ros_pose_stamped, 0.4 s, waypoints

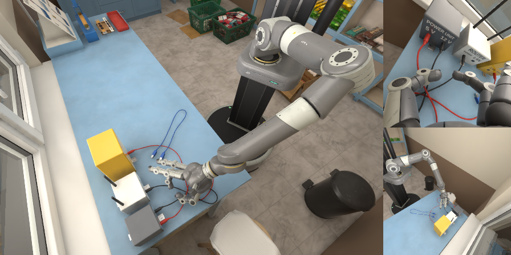R 773 -46 819, 57 -50 -65, -22 -86 47, 22, tips 0 -24 158, 30 125 157, 0 21 160, -30 125 157. Camera 896 117 1561, -46 -30 -84, -53 85 0
pose: {position: {x: 0.7735, y: -0.0464, z: 0.8187}, orientation: {x: 0.908, y: -0.025, z: 0.324, w: 0.266}}
gripper: {position: 0.0219}
thumb: {thumb_x: 0.0000, thumb_y: -0.0238, thumb_z: 0.1577}
index: {index_x: 0.0303, index_y: 0.1247, index_z: 0.1570}
middle: {middle_x: 0.0000, middle_y: 0.0214, middle_z: 0.1601}
ring: {ring_x: -0.0303, ring_y: 0.1246, ring_z: 0.1567}

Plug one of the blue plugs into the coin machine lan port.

pose: {position: {x: 0.6700, y: -0.1484, z: 0.8085}, orientation: {x: 0.915, y: 0.084, z: 0.379, w: 0.112}}
gripper: {position: 0.0220}
thumb: {thumb_x: 0.0000, thumb_y: -0.0238, thumb_z: 0.1576}
index: {index_x: 0.0303, index_y: 0.1251, index_z: 0.1570}
middle: {middle_x: 0.0000, middle_y: 0.0215, middle_z: 0.1601}
ring: {ring_x: -0.0303, ring_y: 0.1245, ring_z: 0.1568}
